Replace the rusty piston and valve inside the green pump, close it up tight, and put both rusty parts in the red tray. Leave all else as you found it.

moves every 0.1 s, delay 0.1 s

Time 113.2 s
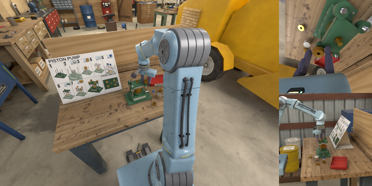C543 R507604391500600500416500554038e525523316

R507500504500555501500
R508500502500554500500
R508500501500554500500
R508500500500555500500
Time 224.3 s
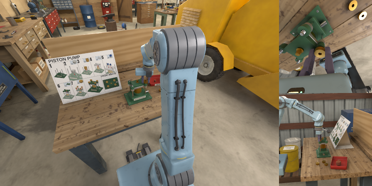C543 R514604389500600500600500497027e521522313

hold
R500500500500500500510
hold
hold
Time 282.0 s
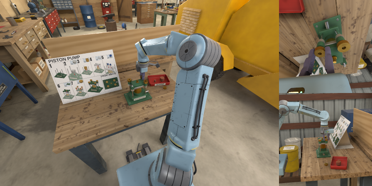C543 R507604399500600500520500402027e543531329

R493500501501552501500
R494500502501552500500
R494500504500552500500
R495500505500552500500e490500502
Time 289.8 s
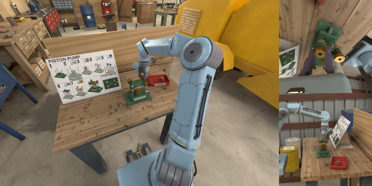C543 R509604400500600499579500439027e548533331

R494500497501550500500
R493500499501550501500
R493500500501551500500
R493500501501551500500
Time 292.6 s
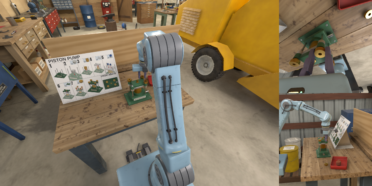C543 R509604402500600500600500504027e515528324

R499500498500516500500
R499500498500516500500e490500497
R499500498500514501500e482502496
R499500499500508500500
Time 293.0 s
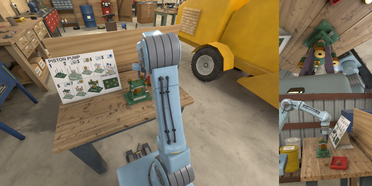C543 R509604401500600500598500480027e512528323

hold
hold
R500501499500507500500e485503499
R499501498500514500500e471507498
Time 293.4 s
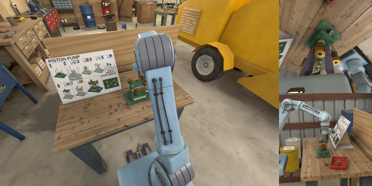C543 R509604401500600500596500473027e509528323

R499501498500516500500e467510498
R499501499500511500500e475508499
hold
hold
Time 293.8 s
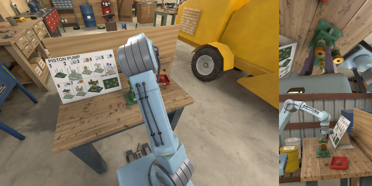C543 R509604400500600500590500456027e498531322

hold
R500501499499508500500e486507501
R500501499499514500512e474512501
R499501499500511500500
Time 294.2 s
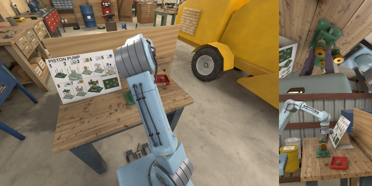C543 R509604400500600500588500452027e495532322

R500501500
hold
R500499500
R501493499e495502499
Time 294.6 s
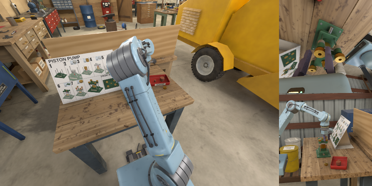C543 R509605400500600500583500444039e491535322

R502485499e492503497
R502473500500498500500e494502497
R503465500500495500500e495501498
R506474502500486500500e501499501
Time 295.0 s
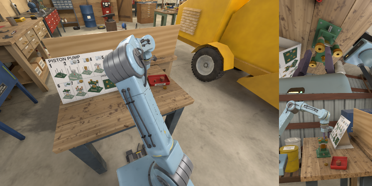C543 R509597400500600500583500445039e488535321

R509489504500475500500e512496503
R515502506500462500500
R518510506500453500500
R519514507500449500500
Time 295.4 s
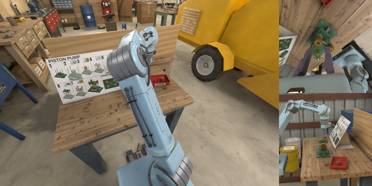C543 R513591401500600500598500479039e493533322

R519514507500448499500
R520514507501447500500
R519514507501448500500
R519514508500448500500
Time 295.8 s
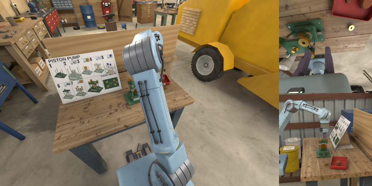C543 R522597404500600500584500554039e503531325

R519514508500448500500
R520515507500448500500
R520514507500448499500
R519515507500447499500
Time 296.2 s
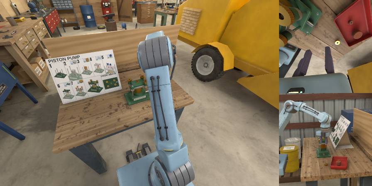C543 R531604407500600500521500598039e513532329

R519514507500447500500
R519514507500448500500
R519514508500449500500
R519516508500449500500
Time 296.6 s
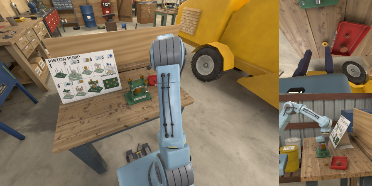C543 R539610410500600500445500583039e522533334

R519520507501450500500
R514528505501461500500
R509535503500474499500
R504531502500486499500
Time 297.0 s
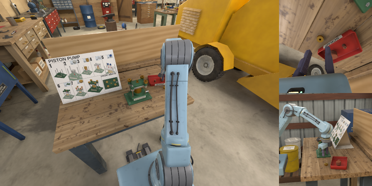C543 R547620413500600500404500528039e531537339

R502521500
R501511500
R500506500
R500503500
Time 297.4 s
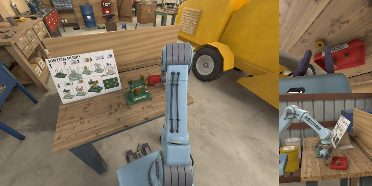C543 R548630413500600500401500516039e533540342

hold
R500500500
hold
R500501500
R500504500
R500509500
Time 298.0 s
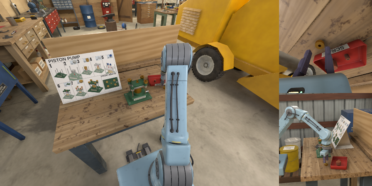C543 R548630413500600500401500516039e533540342

R500515500
R501518500
R502514500
R503508499
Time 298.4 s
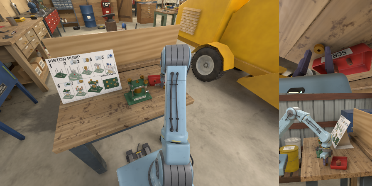C543 R548636413500600500401500516039e533542345

hold
hold
R500500500500500500480
hold
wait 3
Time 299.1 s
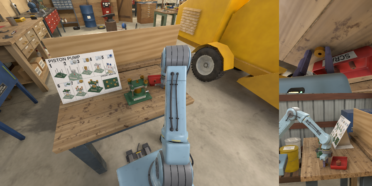C543 R549638413500600500401500516039e533543345

hold
hold
hold
hold
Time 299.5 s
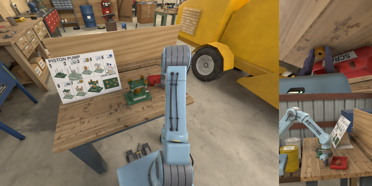C543 R549638413500600500401500516027e533543345

hold
R500492500
R500482500
R500467500
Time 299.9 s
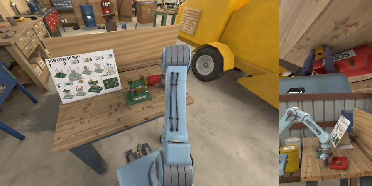C543 R549636413500600500401500516027e533542345

R499456500500499500500
R497450498500493500500
R493453495500486500500
R485465490500473500500
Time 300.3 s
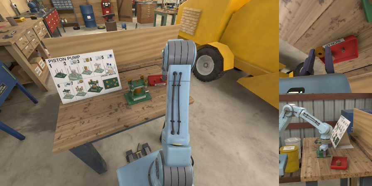C543 R548617412500600500400500509027e533536338

R477475486500460500500
R472482484499452500500
R470485483499448500500
R471487483500448500500
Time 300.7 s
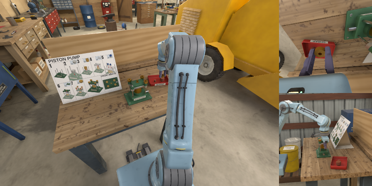C543 R538606407500600500414500449027e533530330

R471486482500448500500
R471486482500447500500
R471486483500447500500
R471486483500447500500
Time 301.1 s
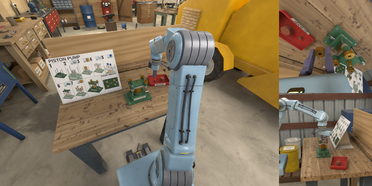C543 R525600399500600500477500403027e532525322

R470486482500447500500
R470486482500447500500
R471486482500448500500
R471486482500447500500
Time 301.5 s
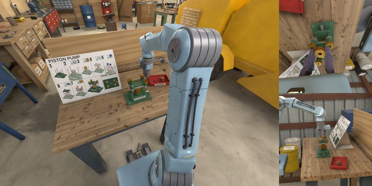C543 R511594392500600500553500415027e531522315

R472486483500449500500
R481491489500465500500
R490495494499481500500
R494497497499489500500
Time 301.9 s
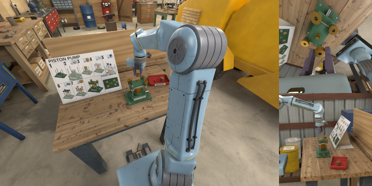C543 R502590386500600500592500460027e530520311

R494497497500490500500
R493497497500489500500
R494497496500489500500
R494497496500489500500
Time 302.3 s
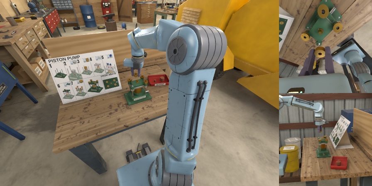C543 R499588385500600500597500477027e530520310

R494498496500489500500e507501502
R493498497500489500500e517503508
R493501496500487500500e523505513
R492504495500486500500e525508516
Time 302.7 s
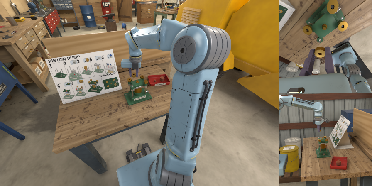C543 R496587383500600500600500494027e533521311

R492506495500486500500e525511518
R494509497500489500500e518509515
R496514498500494500500e508506510
R498513499
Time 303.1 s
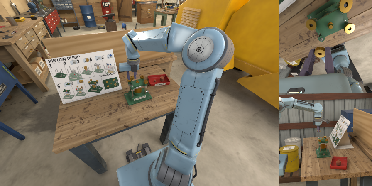C543 R493591381500600500599500515027e543524318

R500509500
R500504500
R499503500
hold
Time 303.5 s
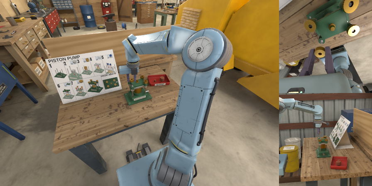C543 R493594381500600500599500515027e544525320

R500501500
hold
hold
hold
R501506500
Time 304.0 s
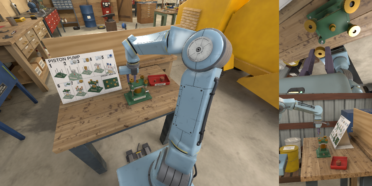C543 R493595381500600500599500515027e544525320

R501512500
R501514500
R501512500
R501510500
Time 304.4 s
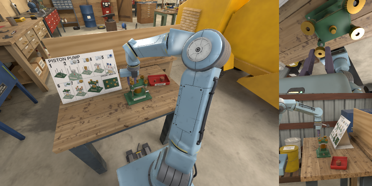C543 R493599381500600500599500515027e544526321

R500509500
R500507501
R501506500
R500503500
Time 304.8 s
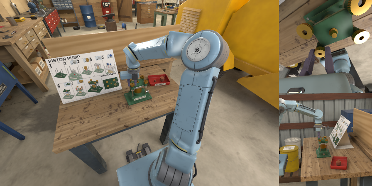C543 R493603381500600500599500515027e545527323

hold
hold
R500503497500518500500
R500503495500536500500
R499503494500546500500
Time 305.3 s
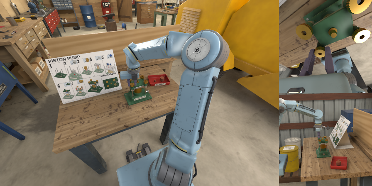C543 R493603381500600500600500505027e544527322

R498502494500551500500
R497502494500552500500
R496502495500553501500
R495502496500552501500
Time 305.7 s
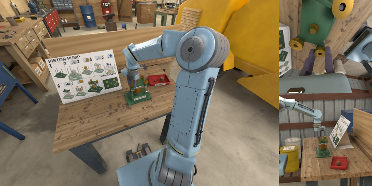C543 R492603379500600500583500445027e538523317

R494502497500553500500
R493502498500554500500
R493502499500553501500e491499499
R493502501500553501500
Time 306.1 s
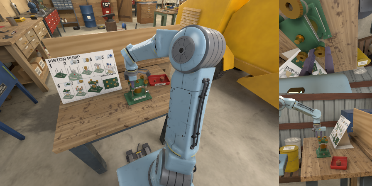C543 R490603377500600500511500401027e532522314

R493501502500553501500
R494501503500553500500
R495501504500552500500
R496501505501552501500
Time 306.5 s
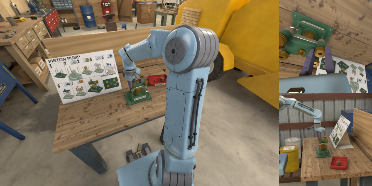C543 R488603378500600500436500423027e528521314

R497501506501552501500
R498501507500553501500
R499501507500554500500
R500501507500554500500
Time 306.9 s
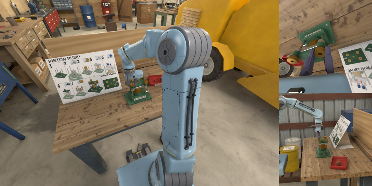C543 R486603380500600500400500491027e524522314

R502501507500555501500
R503501506500555501500
R504501505500556501500e497501501
R505500504500555501500
